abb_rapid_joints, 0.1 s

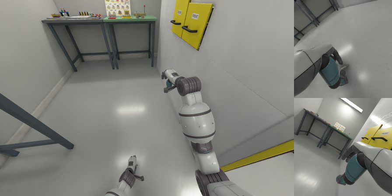R joints 61 11 -3 119 9 -68 8, 859 -207 642, 51 7 -86, 86 2 51, 67, tips 22 14 153, 30 101 155, 6 102 155. L joints 32 12 -30 80 -25 -33 47, 518 80 9, 0 -1 -100, -100 4 0, 12, tips 24 -35 133, 26 -81 135, 8 -54 93. Torso joints 129. Base. Head -7 45. Camera 313 -10 1058, 70 -9 -71, -12 -99 0
T_ROB_R: MoveAbsJ [61.4,11.0,-3.1,118.9,8.9,-67.5,8.4], vmax, fine, tool0;
T_ROB_R: g_MoveTo 67.0;
T_ROB_R: Set_thumb [21.5,14.2,153.3];
T_ROB_R: Set_index [30.2,101.4,154.6];
T_ROB_R: Set_middle [5.8,101.7,154.5];
T_ROB_L: MoveAbsJ [31.7,11.9,-29.6,80.5,-24.6,-33.2,47.5], vmax, fine, tool0;
T_ROB_L: g_MoveTo 12.1;
T_ROB_L: Set_thumb [24.4,-35.1,132.7];
T_ROB_L: Set_index [26.2,-80.9,135.0];
T_ROB_L: Set_middle [8.4,-54.4,93.1];
Set_torso [128.8];
Set_base [0.0,0.0,0.0];
Set_head [-6.9,45.0];

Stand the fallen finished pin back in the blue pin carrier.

T_ROB_R: g_MoveTo 67.3;
T_ROB_R: Set_thumb [21.5,14.0,153.3];
T_ROB_R: Set_index [30.1,101.6,154.6];
T_ROB_R: Set_middle [5.8,101.8,154.6];
T_ROB_L: MoveAbsJ [31.9,11.7,-29.4,79.6,-24.9,-32.6,47.7], vmax, fine, tool0;
T_ROB_L: g_MoveTo 12.4;
T_ROB_L: Set_thumb [24.4,-35.9,132.8];
T_ROB_L: Set_index [26.4,-81.3,135.6];
T_ROB_L: Set_middle [8.4,-54.5,93.4];
Set_base [0.1,0.0,0.0];
